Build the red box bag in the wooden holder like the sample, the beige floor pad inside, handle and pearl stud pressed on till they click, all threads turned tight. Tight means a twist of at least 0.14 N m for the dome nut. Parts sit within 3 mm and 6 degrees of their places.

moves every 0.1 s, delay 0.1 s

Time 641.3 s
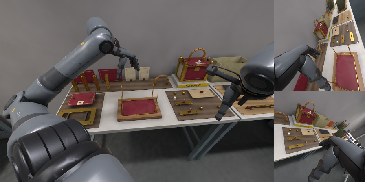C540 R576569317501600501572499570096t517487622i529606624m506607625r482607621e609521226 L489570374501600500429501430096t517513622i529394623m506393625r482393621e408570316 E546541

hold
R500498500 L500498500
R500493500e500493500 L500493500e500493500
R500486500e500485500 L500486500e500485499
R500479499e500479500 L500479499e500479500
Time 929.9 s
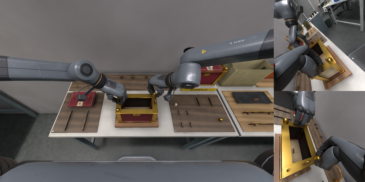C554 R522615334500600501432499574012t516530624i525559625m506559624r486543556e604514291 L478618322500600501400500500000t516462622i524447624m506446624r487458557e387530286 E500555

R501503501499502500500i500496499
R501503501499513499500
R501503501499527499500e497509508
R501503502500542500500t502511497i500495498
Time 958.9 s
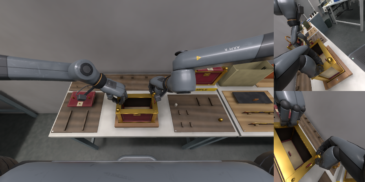C554 R523616333500600500464500593010t517535623i525562624m506561624r487541562e605519293 L478618322500600501400500500000t517463623i524447624m506447624r486457556e388529286 E500555

R501499502501550499500t501517494i499490497m500490496r500500497
R501499502501551499500t501515495i499492498m500491496
R501499502500551499500t501514495r500501497
R502499502500550499500t500514496i500493498m500492497
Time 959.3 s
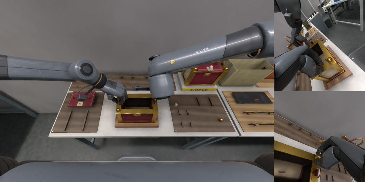C554 R523616334499600501536499593011t517534623i525562624m506560625r487541559e593524305 L479618321500600501400500500000t517462623i524447624m506447624r486457556e388529286 E500555

R502499502500550499500t500513496i500494498m500493497r500501498e468517519
R502499502500551499500t500512496i500495498m500494497r500501499
R502500501500551500500t500511497i500496499m500495498r500501499e477515511
R502500501500550500500t500510497i500497499e477506508
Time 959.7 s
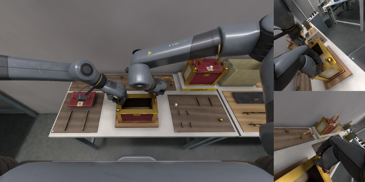C554 R523617334500600501590500543012t517533623i525561624m506560625r487542557e579532313 L478618321500600501400500500000t517462623i524447624m506447624r486457556e388529286 E500555

R502500501499550499500e480495505
R502500501499551500500e487498503
R502499502500547500500m500496498
R502500501500539500500
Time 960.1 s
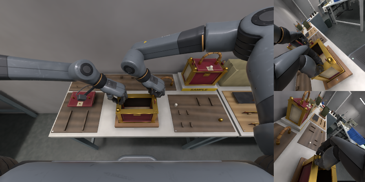C554 R523616334500600501596500471012t516532623i525561624m506560625r486543557e571532316 L479618321500600501400500500000t517462623i524447624m506447624r486457556e388529286 E500555

R502500501500527500500
R502500501500513500500
Rt502512496m500494497
hold
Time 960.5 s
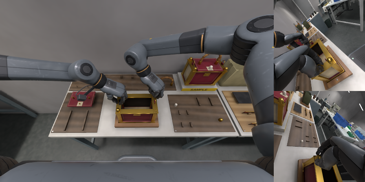C554 R523616334501600501581500442012t516532623i525561624m506561625r486543557e572536316 L478618321500600501400500500000t517462623i524447624m506447624r486457556e388529285 E500555

hold
R501499500499499501500t501507498i500498499m500497498
R500499500499497502500t500501500i500499500m500499500
R500499500499487502500t500499500i500501500m500501500
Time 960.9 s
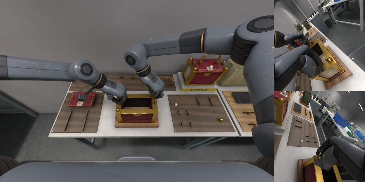C554 R523616334500600500582500443013t516532623i525562624m506561625r486543557e572536316 L478618321500600501400500500000t517463623i524447624m506447624r486457556e388529286 E500555

R500499500500475501500t499498500i500502500m500502500
R500500500501463500500t499498500i500502500m500502500
R500500500501454500500t500498500i500503500m500503500
R501500500500451500500t500497500i500503500m500504500
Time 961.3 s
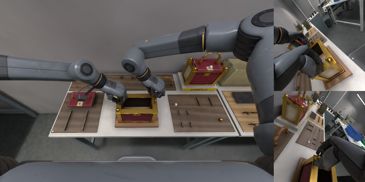C554 R522616334499600501598501481017t516530623i525564624m506563625r486543557e572533316 L478618322500600501400500500000t517463623i524447624m506447624r486457556e388529286 E500555

R501499500500450499500i500502500m500505500r500499504
R501497501500450499500t501498500m500503500r500498506e511476491
R501495501500450500500i500501500r500498507
R501495500500451500500r500499505
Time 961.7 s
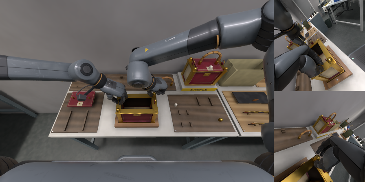C554 R523615334500600501584500554024t516527623i525566624m506567625r487541561e575524313 L478618322500600501400500500000t517462623i524447624m506447624r486457556e388529286 E500555

R501495499500451500500r500500504
R501497500500450500500
R501499500500450500500e536487473
R501500501500450500500r500500501
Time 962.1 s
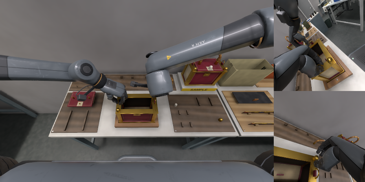C554 R523614334500600501525499597024t517527623i525567624m506567625r487540566e587516305 L478618322500600501400500500000t517463623i524448624m506447624r486457556e388529286 E500555

R501501501500451500500
R502502501499453500500
R502502501499455500500e514489479
R501503502499464501500e505491488
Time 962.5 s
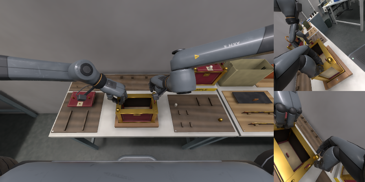C554 R523614333501600501455500589024t517527623i525567624m506567625r487540567e601513293 L478618322500600501400500500000t517463623i524448624m506447624r486457556e388529286 E500555

R500505503500475501500e502496496
R500507503500482501500e498499502
R501506503500486501500e499501502
R501503504
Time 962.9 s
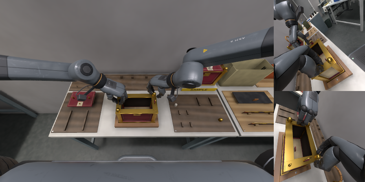C554 R523616333500600501425499567024t517527623i525567624m506567625r487540567e602510290 L478618322500600501400500500000t517463623i524447624m506447624r486457556e388529286 E500555

R501501502500498500500
R500501501
hold
hold
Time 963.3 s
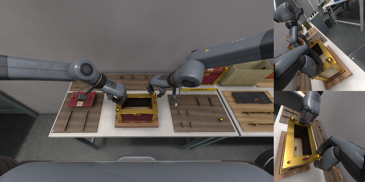C554 R523616334500600502423499564024t517527623i525567624m506567625r487540567e602511291 L478618322500600501400500500000t517463623i524447624m506447624r486457556e388529286 E500555

R499500500499500500500t500504500i500497500m500495499
R498501500498501500500m500494499e502504501
R498501501t500504500i500496500m500495500e503506501
R499501501500501500500t500504500i500496500m500496500e503505500
